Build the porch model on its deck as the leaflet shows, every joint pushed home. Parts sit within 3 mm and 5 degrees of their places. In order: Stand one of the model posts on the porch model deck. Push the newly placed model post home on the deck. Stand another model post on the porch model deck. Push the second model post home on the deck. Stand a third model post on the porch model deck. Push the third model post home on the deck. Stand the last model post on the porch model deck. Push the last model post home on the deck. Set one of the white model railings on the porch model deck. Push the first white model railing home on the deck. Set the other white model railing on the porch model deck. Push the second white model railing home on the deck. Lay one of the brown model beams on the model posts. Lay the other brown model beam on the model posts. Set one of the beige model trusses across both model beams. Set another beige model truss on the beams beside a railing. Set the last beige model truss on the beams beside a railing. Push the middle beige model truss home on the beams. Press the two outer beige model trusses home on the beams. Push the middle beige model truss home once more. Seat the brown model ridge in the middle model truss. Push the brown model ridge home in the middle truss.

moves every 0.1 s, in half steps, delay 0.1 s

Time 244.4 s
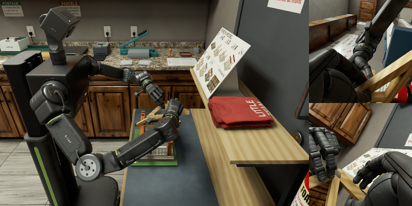C529 R518621449508561579535424555025t512521604i520558605m505558605r492534556l482533550e441641382 L508620466564562455510552585007t511470605i518451606m503449607r492466556l482467550e458626573

R434552410488510528500 L470496596540496514500
R432560410486512534500 L468516606540496514500
R432564410484514536500 L467536612538496514500
R432566410484514538500 L467552610536496514500
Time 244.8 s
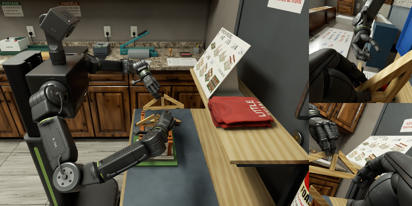C529 R509629435503566575548433557025t512521604i520558605m505558605r492534556l482533550e430639373 L504620480561574470505534594007t511470605i518451606m503449607r492466556l482467550e455618581

R434566414484514540500 L470564606536496516500
R440566420482514540500 L472572596536496514500
R446566428482514538500 L476576586536496514500
R456558440484512532500 L480570566530498512500
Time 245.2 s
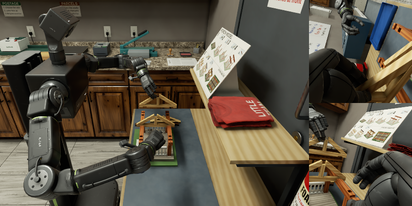C529 R497642419493573568568454557025t512521604i520558605m505558605r492534556l482533550e412631361 L498632501554583490500512599007t511470605i518451606m503449607r492466556l482467550e444613594

R468546460490510524500e470462478 L488554544520498508500
R482530476494506514500e486478488 L492534524
L496518512506500502500
hold
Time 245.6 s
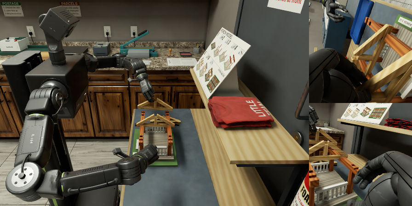C529 R492650411487576564576467555025t512521604i520558605m505558605r492534556l482533550e408626358 L496641508550586500499501600007t511470605i518451606m503449607r492466556l482467550e441614596

hold
hold
L496500502494498498500
R496498502 L496504504490494496500
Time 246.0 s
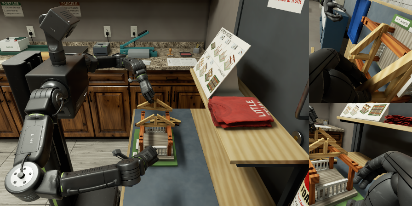C529 R492650411486576564576467556025t512521604i520558605m505558605r492534556l482533550e408626358 L496641508550587501499500600007t511470605i518451606m503449607r492466556l482467550e441614596

L496508504486492494500
L496508504486492492500
L496508504488494492500
L496508504490496494500
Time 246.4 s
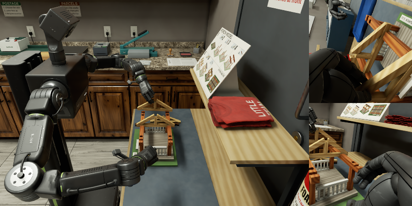C529 R491650411486576564576467556025t512521604i520558605m505558605r492534556l482533550e408626358 L496643509553585496495507600007t511470605i518451606m503449607r492466556l482467550e437616598

L496504504492498496500
hold
hold
hold
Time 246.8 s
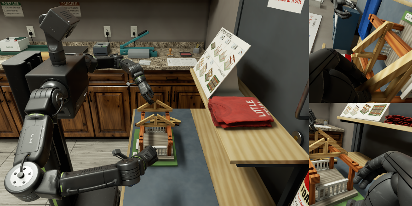C529 R491650411486576564576467556025t512521604i520558605m505558605r492534556l482533550e408626358 L496644509555583494494511599007t511470605i518451606m503449607r492466556l482467550e435616599

L500502500
L500506500
L500508500
L500508502
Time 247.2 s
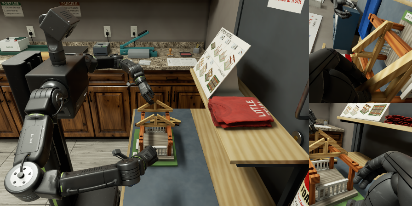C529 R491650411486576564576467556025t512521604i520558605m505558605r492534556l482533550e408626358 L496644509555583494494512599007t511470605i518451606m503449607r492466556l482467550e435616599

L498510502
L498510502
L498512500
L498514500
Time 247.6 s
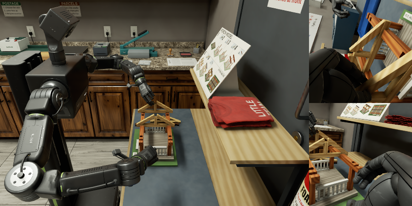C529 R491650411486576564576467556025t512521604i520558605m505558605r492534556l482533550e408626358 L496646509555583493494512599007t511470605i518451606m503449607r492466556l482467550e435617599

L498514500
L498514502t500497499m500503497
Lt501496499m500504497
L498508502500498500500t502495499m500505496
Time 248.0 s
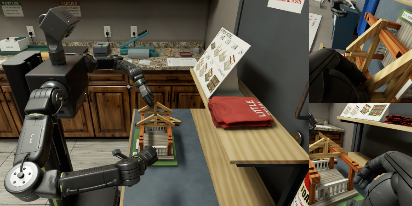C529 R491650411486576564576467556025t512521604i520558605m505558605r492534556l482533550e408626358 L496649509555583494494512599008t510472605i518452606m503450605r492466556l482467550e434618599

Lt503491498m500506496
Lt504488497m500506497
Lt505485496m500506498
hold
L498500500
L498500500502500500500t503497499m501501501
